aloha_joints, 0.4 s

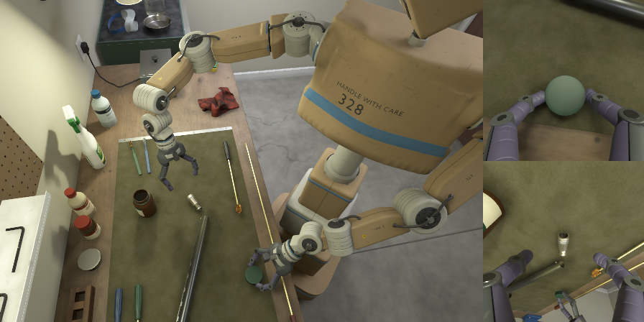R joints 65 59 -77 64 -70 13 -71, 411 -438 95, 10 36 -93, -96 28 0, 82, tips 0 -50 146, 0 49 146. L joints 46 -11 -69 39 -19 -32 144, 513 -70 15, 50 -36 -79, -58 -81 0, 48, tips 0 35 146, 0 -30 146. Torso joints 690. Camera 744 -20 918, -51 -29 -81, -55 83 5
[0.811, -0.189, -1.199, 0.681, -0.330, -0.566, 2.517, 0.38, 0.000, 0.035, 0.146, 0.000, -0.030, 0.146, 1.138, 1.031, -1.336, 1.117, -1.221, 0.228, -1.235, 0.65, 0.000, -0.050, 0.146, 0.000, 0.049, 0.146, 0.690]

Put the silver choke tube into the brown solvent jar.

[0.810, -0.190, -1.199, 0.686, -0.330, -0.571, 2.518, 0.27, 0.000, 0.025, 0.144, 0.000, -0.016, 0.143, 1.138, 1.031, -1.336, 1.118, -1.221, 0.228, -1.234, 0.65, 0.000, -0.050, 0.146, 0.000, 0.049, 0.146, 0.690]
